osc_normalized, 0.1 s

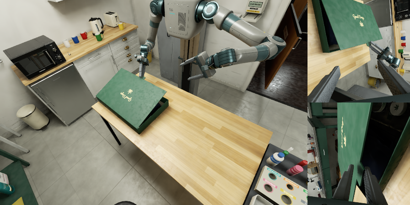R 480 -131 199, 71 42 -57, -63 1 -78, 25. L 485 322 432, 1 -79 -61, 0 -61 79, 90. Base. Camera 1126 702 978, -45 -51 -74, -66 74 -11

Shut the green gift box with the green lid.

[-0.018, -0.002, -0.078, 0.007, -0.013, 0.015, 0.61, 0.000, 0.000, 0.000, 0.000, 0.000, 0.000, -0.40, 0.000, 0.000, 0.000]
